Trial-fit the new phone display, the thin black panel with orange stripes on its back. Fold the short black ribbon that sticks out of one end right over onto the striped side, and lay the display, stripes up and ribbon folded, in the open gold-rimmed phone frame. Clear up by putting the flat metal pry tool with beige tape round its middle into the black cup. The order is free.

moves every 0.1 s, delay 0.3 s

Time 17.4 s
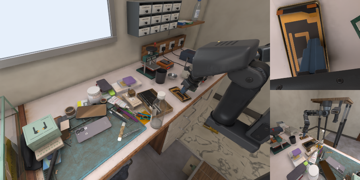C538 R581631408485595529590500544000e675548386

hold
hold
hold
hold
hold
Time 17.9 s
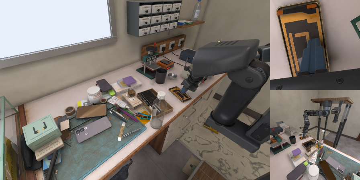C538 R581631408486595529590500544000e675548386

hold
hold
hold
hold
hold
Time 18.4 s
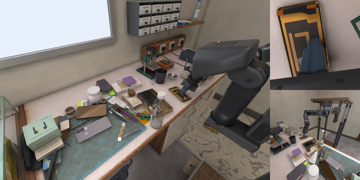C538 R581631408486595529590500544000e675548386

hold
hold
hold
hold
hold
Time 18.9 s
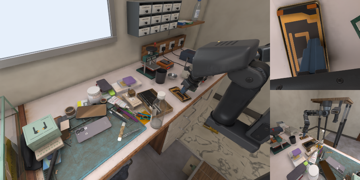C538 R581631408486595529590500544000e675548386

hold
hold
R498493508499500499500
R496486516498500499500
R492485523497500498500
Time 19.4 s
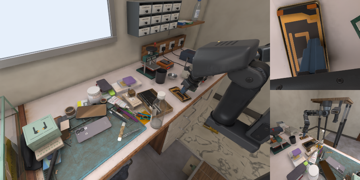C538 R581631408486595529590500544000e675548386

R489489527496500498500e480483515
R488496528496500498500
R489502525
R494509513501500501500
R500514501503500502500
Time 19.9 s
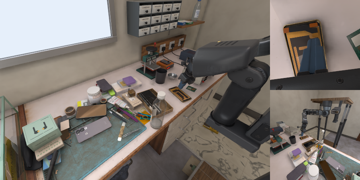C538 R578626417488596525590500543000e669542391

R503513497503500502500
R502509497503500502500
hold
R500502500
hold
